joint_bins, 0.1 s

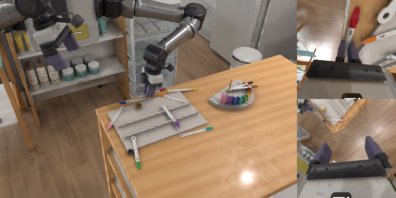R joints 102 23 -71 91 -80 93 11, 526 -26 335, 13 31 -94, 88 -47 -3, 94. L joints 69 69 -83 128 80 -76 155, 388 284 15, 2 -16 -99, 99 11 0, 11. Torso joints 623. Base. Camera 1290 -50 768, -72 27 -64, 35 94 0

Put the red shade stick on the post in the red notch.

128 128 128 128 128 128 128 255 129 128 129 129 130 126 128 0 128 128 128 128
